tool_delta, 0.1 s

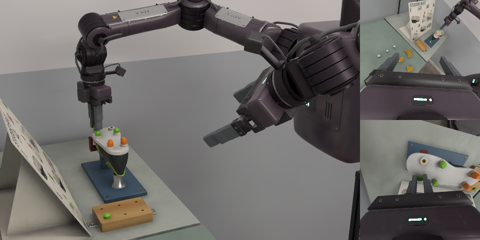R -243 503 1408, 0 100 1, 65 1 -76, 16. L 78 279 816, -60 55 59, 47 -36 81, 110. Base. Camera 656, 0 33 94, 100 1 0

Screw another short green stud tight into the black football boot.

R500499501500499553484 L500500500500500500500 B500500500
